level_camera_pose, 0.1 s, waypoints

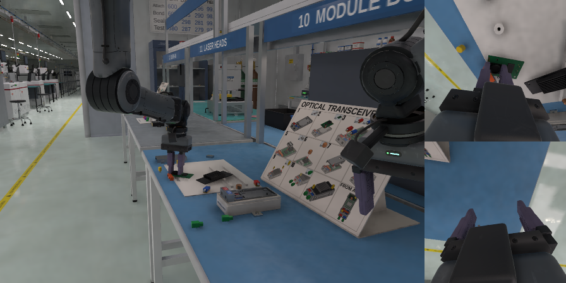R 275 195 413, 23 97 13, 62 -4 -78, 94. L -126 321 1029, -6 100 -1, 97 5 -24, 24. Base. Camera 341, 0 21 98, 100 0 0
R569549353523597513562496422094 L468580507494600499597505476024 B500500500

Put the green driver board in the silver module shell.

R569549353522597513562496422094 L469577508493600499597506477000
